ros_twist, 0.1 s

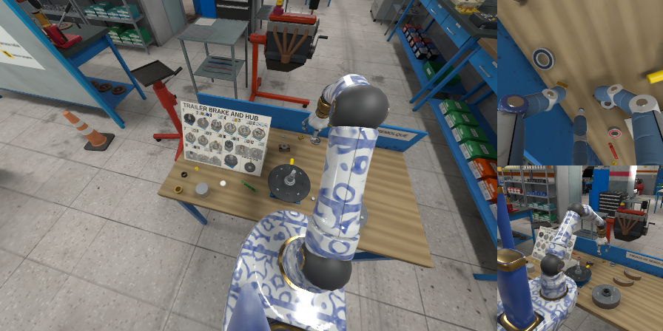R 635 2 972, 16 -1 -99, -53 85 -9, 42, tips 0 -29 146, 25 14 146, -25 14 146. Base. Head 14 59. Camera 6 168 1597, 50 13 -85, 25 -97 0

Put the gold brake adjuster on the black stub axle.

twist: {linear: {x: 0.092, y: 0.027, z: -0.103}, angular: {x: -0.02, y: -0.05, z: 0.20}}
gripper: {position: 0.042}
thumb: {thumb_x: 0.000, thumb_y: 0.000, thumb_z: 0.000}
index: {index_x: 0.000, index_y: 0.000, index_z: 0.000}
middle: {middle_x: 0.000, middle_y: 0.000, middle_z: 0.000}
cmd_vel: {linear: {x: 0.000, y: 0.000}, angular: {z: 0.00}}
head: {pan: 0.00, tilt: 0.00}
